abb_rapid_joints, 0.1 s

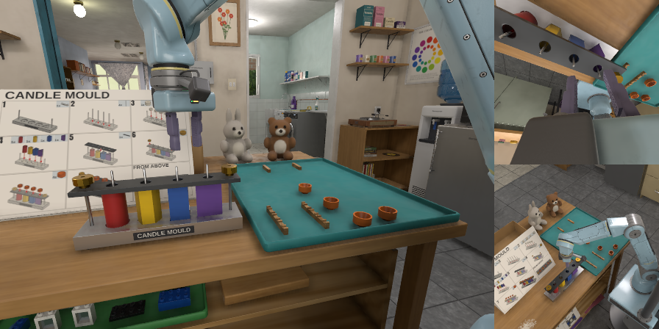R joints -41 19 4 91 -25 83 -16, 406 340 164, -1 0 -100, 61 -79 -1, 37. Torso joints 350. Base. Camera -26 321 232, 94 -23 -25, -24 -97 -1
MoveAbsJ [-41.5,19.1,3.8,91.2,-24.8,83.1,-16.0], vmax, fine, tool0;
g_MoveTo 37.0;
Set_torso [349.5];
Set_base [0.0,0.0,0.0];

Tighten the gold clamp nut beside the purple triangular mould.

MoveAbsJ [-37.5,17.4,7.3,94.3,-25.1,81.0,-34.9], vmax, fine, tool0;
Set_base [0.0,-0.2,0.0];
